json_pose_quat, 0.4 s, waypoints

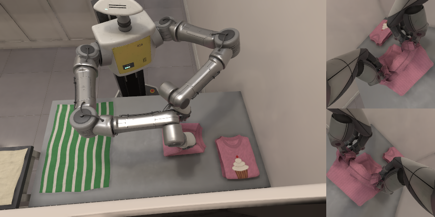R 671 4 965, -5 -20 -98, 22 95 -21, 3, tips 18 45 132, 25 64 135, 6 64 135, -11 58 131. L 541 60 966, -13 -17 -98, -59 -78 22, 1, tips 18 -46 132, 24 -62 135, 7 -63 135, -11 -57 132. Base. Camera 831 -210 1844, -38 23 -89, 47 88 3
{"right": {"position": [0.671, 0.004, 0.965], "rotation": [0.013, -0.114, -0.988, 0.104], "gripper": 0.003, "thumb": [0.018, 0.045, 0.132], "index": [0.025, 0.064, 0.135], "middle": [0.006, 0.064, 0.135], "ring": [-0.011, 0.058, 0.131]}, "left": {"position": [0.541, 0.060, 0.966], "rotation": [0.104, 0.942, -0.317, -0.036], "gripper": 0.001, "thumb": [0.018, -0.046, 0.132], "index": [0.024, -0.062, 0.135], "middle": [0.007, -0.063, 0.135], "ring": [-0.011, -0.057, 0.132]}, "base": [0.000, 0.000, 0.000]}

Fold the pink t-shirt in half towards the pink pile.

{"right": {"position": [0.689, 0.045, 0.942], "rotation": [0.010, -0.113, -0.986, 0.122], "gripper": 0.000, "thumb": [0.021, 0.072, 0.119], "index": [0.022, 0.044, 0.127], "middle": [0.006, 0.052, 0.130]}, "left": {"position": [0.560, 0.101, 0.943], "rotation": [0.107, 0.941, -0.319, -0.035], "gripper": 0.000, "thumb": [0.021, -0.073, 0.118], "index": [0.022, -0.043, 0.127], "middle": [0.006, -0.052, 0.130]}}
